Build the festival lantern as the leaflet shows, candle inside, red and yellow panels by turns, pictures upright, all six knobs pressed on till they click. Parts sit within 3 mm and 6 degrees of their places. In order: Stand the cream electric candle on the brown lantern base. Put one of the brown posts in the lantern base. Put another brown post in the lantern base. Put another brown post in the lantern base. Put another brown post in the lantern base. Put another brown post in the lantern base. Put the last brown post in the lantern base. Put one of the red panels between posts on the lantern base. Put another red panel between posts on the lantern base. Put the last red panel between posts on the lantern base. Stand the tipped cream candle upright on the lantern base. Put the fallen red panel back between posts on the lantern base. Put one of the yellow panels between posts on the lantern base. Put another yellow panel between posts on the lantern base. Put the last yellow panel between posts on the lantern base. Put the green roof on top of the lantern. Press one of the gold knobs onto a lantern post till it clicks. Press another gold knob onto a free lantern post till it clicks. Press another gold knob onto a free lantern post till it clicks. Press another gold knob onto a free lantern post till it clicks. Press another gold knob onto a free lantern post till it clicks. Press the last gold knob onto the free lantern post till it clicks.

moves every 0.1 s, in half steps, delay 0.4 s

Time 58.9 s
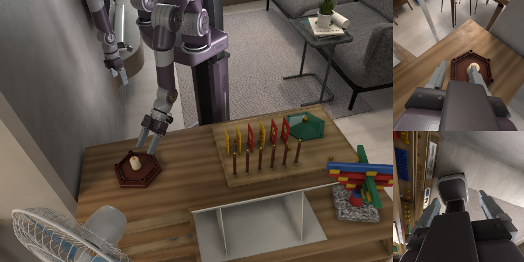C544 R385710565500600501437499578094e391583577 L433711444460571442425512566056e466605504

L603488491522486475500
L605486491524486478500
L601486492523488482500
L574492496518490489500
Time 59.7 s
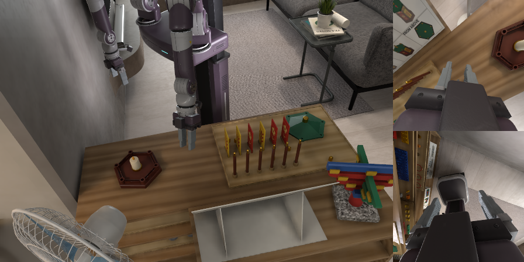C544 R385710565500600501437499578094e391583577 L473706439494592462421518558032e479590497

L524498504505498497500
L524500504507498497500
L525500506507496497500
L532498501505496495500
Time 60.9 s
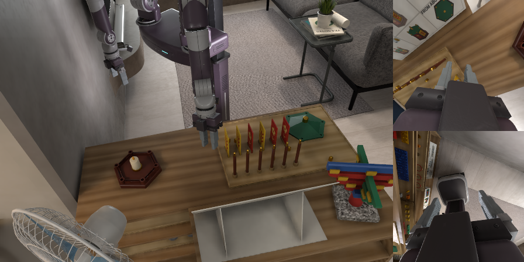C544 R385709565500600501437499578094e391583577 L494703436502597478417514554032e490584485

L563546496518494503500
L534568502514498502500
L511574506510500502500
L501560508
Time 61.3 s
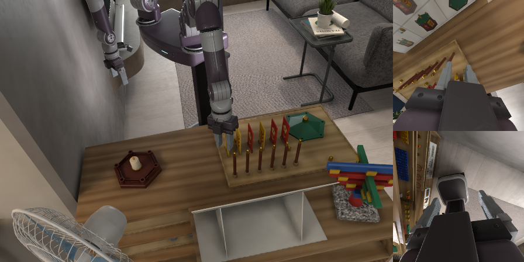C544 R385709565500600501437499578094e391583577 L509705434501600491414506551032e500590483

L499540506502500498500
L499518506
hold
L499500504
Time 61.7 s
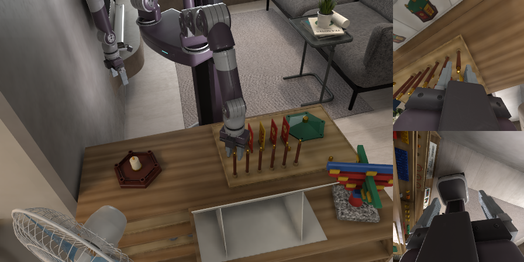C544 R385710565500600501437499578094e391583577 L514719434500600499414500550032e504603476

hold
hold
L500502500498498502500
L498502498498498502468
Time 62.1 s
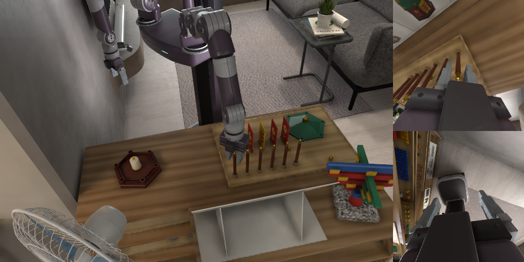C544 R385710565500600501437499578094e391583577 L514721434500600500413500550032e504605476

hold
hold
hold
hold
hold
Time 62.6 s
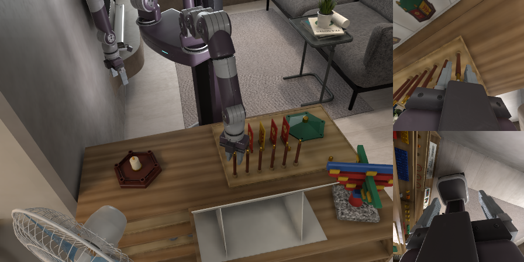C544 R385709565500600501437499578094e391583577 L514722433500600499413500549011e504606475

L499478504
L495454503
L471436501
L442432495
L416442492
L402460492
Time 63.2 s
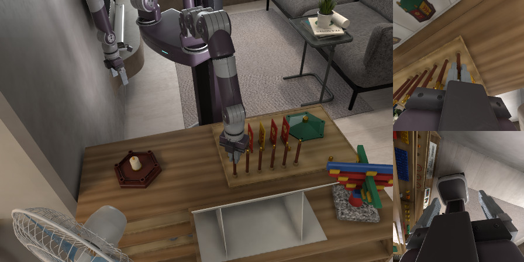C544 R385709565500600501437499578094e391583577 L513718433500600499413500549011e503602477

L396474493
L391484496
L391488500
L388490504
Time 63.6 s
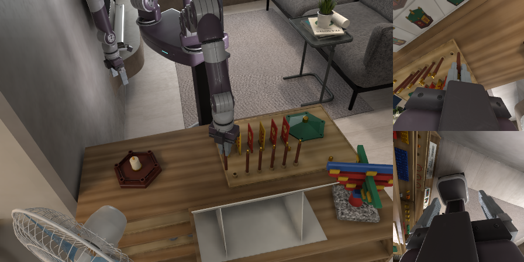C544 R385710565500600501437499578094e391583577 L500706431500600499413501549011e492593479

L388492506
L391494510
L390494514
L390494516
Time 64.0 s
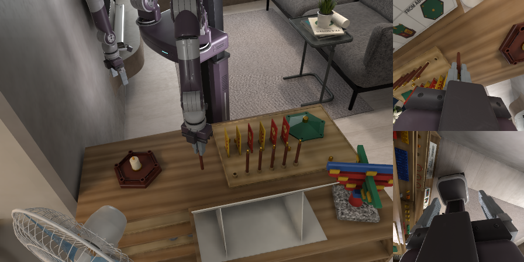C544 R385710565500600501437499578094e391583577 L479702430500600499413500549011e482591480

L391494521
L391494525500502500500
L392494527
L394496529
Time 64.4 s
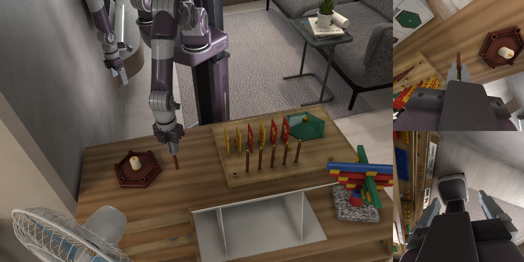C544 R385710565500600501437499578094e391583577 L455701431500600499413500549011e468592482

L393498533
L395500537
L396506542
L400512542
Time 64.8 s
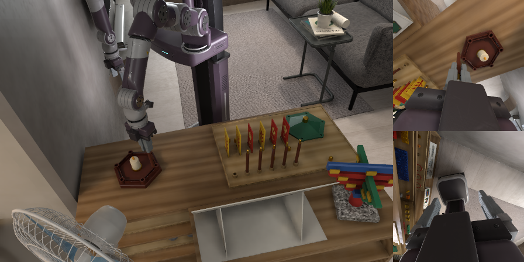C544 R385709565500600501437499578094e391583577 L429699436501600500413501550011e451594487

L408524544
L418536541
L446542530
L475542516
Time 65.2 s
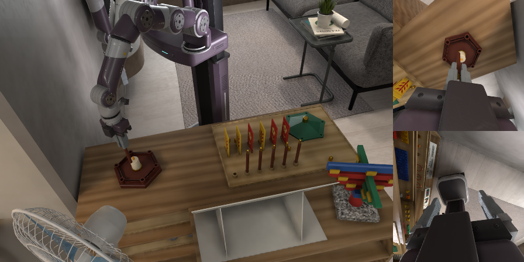C544 R385709565500600501437499578094e391583577 L406700444501600500414501550011e439600492

L494534509
L501524506
L503512505
L503508505
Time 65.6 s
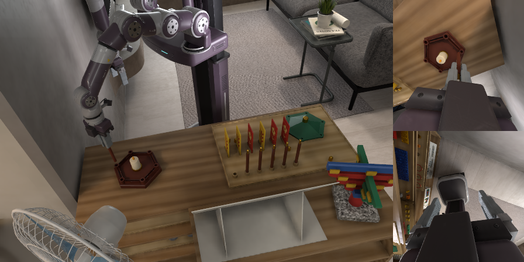C544 R385710565500600501437499578094e391583577 L392706450501600500414501550011e432607494

hold
hold
hold
hold
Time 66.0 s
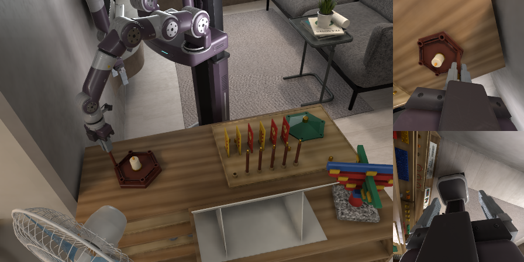C544 R385709565500600501437499578094e391583577 L391712451500600500414500550011e430611493

hold
hold
L503500507
hold
L503500505
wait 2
L500500510
L501500516
L502500514
L502502511
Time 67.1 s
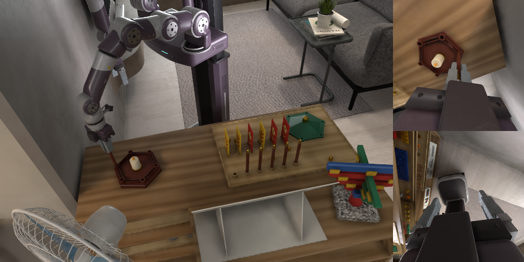C544 R385709565500600501437499578094e391583577 L391712451500600500414500550011e431611493

L501514506
L501522506
L503516505
L503506505
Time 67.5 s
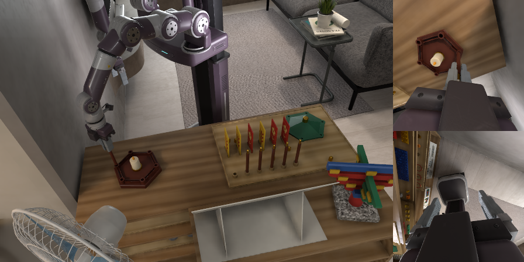C544 R385709565500600501437499578094e391583577 L391712452500600500414500550011e430611494

hold
hold
L501510504
L501520504
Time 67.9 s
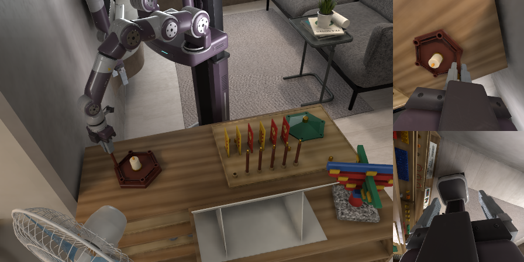C544 R385710565500600501437499578094e391583577 L391716452500600500414500550011e430613493

L501516504
L503506507500500500521
hold
hold
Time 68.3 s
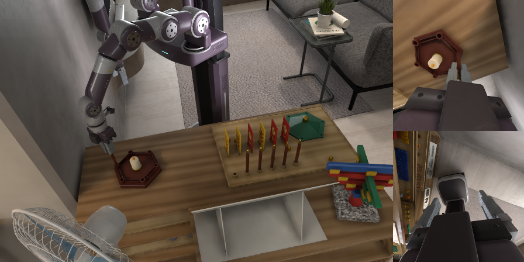C544 R385709565500600501437499578094e391583577 L391718452500600500414500550011e429615493

hold
hold
hold
hold
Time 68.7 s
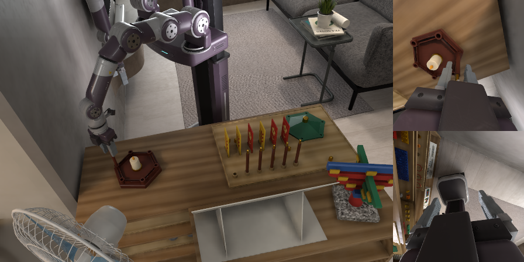C544 R385710565500600501437499578094e391583577 L391719453500600500414500550032e429616493

hold
hold
L501480504
L503456505
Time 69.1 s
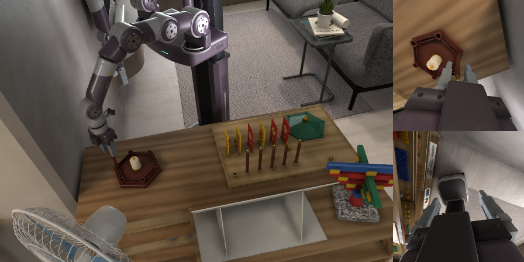C544 R385709565500600501437499578094e391583577 L391719453500600500414500550032e429616493

L506428503
L514412502
L541430499
L570460495
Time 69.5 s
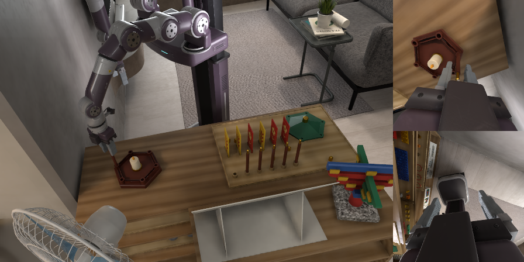C544 R385710565500600501437499578094e391583577 L391714452500600500414500550032e430612494

L592482493
L605494491
L611498492
L611498492
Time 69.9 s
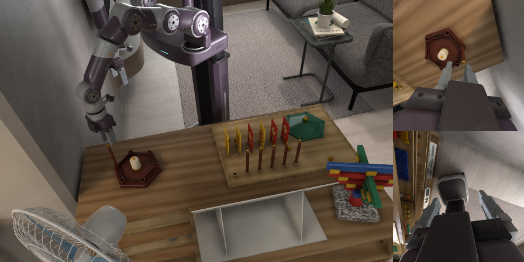C544 R385710566500600501437499578094e391583577 L399700451500600500414500550032e436598495

L609496492
L611498492
L611498492
L611498490
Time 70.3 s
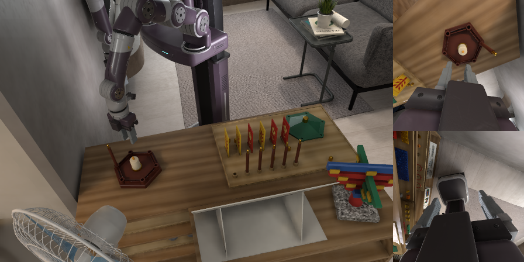C544 R385710565500600501437499578094e391583577 L422699448499600500414499550032e449590492

L609498490
L609498492
L611498492
L611500492
